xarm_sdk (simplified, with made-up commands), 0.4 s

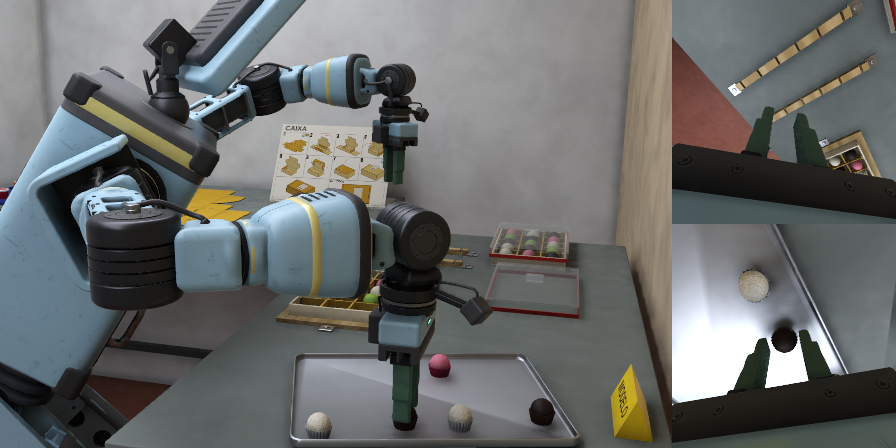R 435 -527 33, 0 0 -100, -41 -91 0, 35. L 590 305 172, 0 0 -100, 35 -94 0, 25. Base. Camera 221 -1430 458, 14 97 -22, 99 -14 1
right.set_servo_cartesian([435.0, -527.3, 33.5, 179.9, 0.2, -23.9])
right.set_gripper_position(272)
left.set_servo_cartesian([590.2, 304.5, 171.6, -179.9, 0.2, 20.7])
left.set_gripper_position(195)
base.move(0.0, 0.0, 0.0)

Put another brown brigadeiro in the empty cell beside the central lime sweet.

right.set_servo_cartesian([435.0, -527.4, 33.6, 180.3, -0.1, -23.9])
right.set_gripper_position(218)
left.set_servo_cartesian([590.2, 304.5, 171.5, -179.9, 0.2, 20.7])
